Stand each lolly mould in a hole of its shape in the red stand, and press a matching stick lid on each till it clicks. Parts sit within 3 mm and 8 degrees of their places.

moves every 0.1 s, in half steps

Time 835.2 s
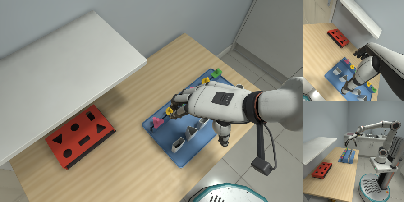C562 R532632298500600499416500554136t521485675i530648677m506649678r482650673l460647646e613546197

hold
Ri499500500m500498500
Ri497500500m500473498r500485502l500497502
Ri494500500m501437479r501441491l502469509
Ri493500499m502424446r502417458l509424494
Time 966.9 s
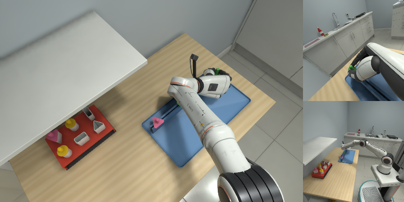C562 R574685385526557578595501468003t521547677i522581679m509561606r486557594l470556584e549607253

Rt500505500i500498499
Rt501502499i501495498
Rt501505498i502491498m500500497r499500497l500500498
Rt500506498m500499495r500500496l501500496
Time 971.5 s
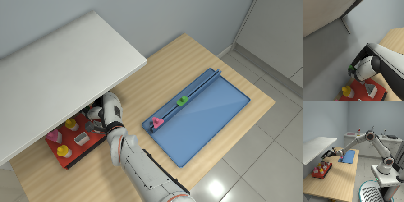C562 R433662332415545527531501595003t522547676i523578678m509564592r485559582l469559574e531572220

R502498501
hold
hold
hold
R496512501500498492500
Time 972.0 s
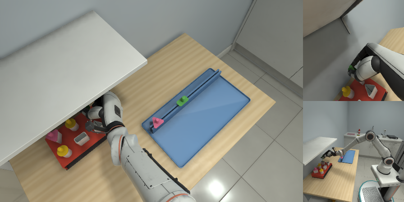C562 R433662332415545527531501595003t522547676i523578678m509564592r485559582l469559574e531572220

R489528505500496485500
R487538506497496482500
R488538503495498483500
R494536500
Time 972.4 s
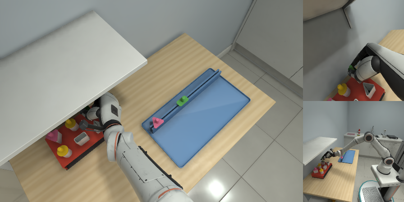C562 R431670333421556524528499596003t522547676i523578678m509564592r485559582l469559574e528576222

R499536498
R504530499
R502518499
R502512499
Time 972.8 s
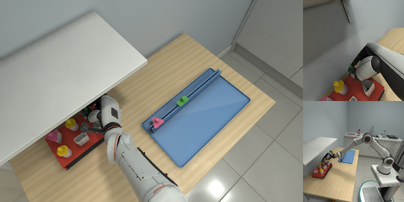C562 R431677333421557524528499596003t522547676i523578678m509564592r485559582l469559574e526579224

R501508498
hold
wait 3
Rt500507498
R501500498
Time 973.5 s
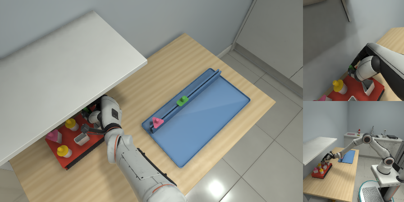C562 R431678333421557524529499596003t523547676i523578678m509564592r485559582l469559574e526580225

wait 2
R501510498
R501520498
R503528495499500498500
R502538493t498507499
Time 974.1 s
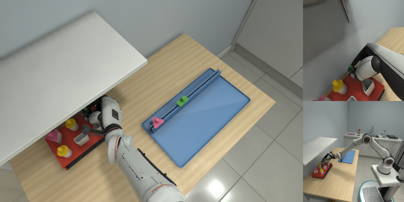C562 R431679333421556525529498596002t524547676i524578678m509564592r485559582l469559574e525581225

R502542491t498506499i501493498
R502548491
hold
hold
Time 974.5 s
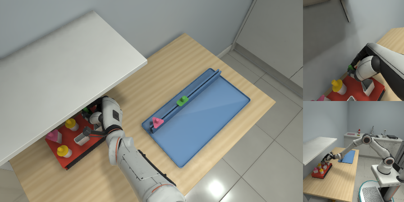C562 R431680333420555526529497596003t524546677i525576678m509564592r485559582l469559574e525581226

R500546492
hold
R500544492t498506499i499496499
R500530494t500502500i500499500
R500516494t500499500i500501500
R499504496t500499500i500502500
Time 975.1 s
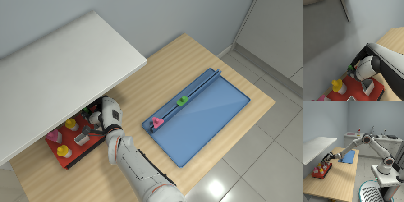C562 R431680333421556525529498596005t525544677i525577678m509563592r485559582l469559574e525581225

R499492498t500498500i500502500
R503476497t500498500i499503500
R514458496t500495500i499508500m500499502r500499502l500499502
R543450497501496502500t498491499i497515500m500500503r500497504l501497504
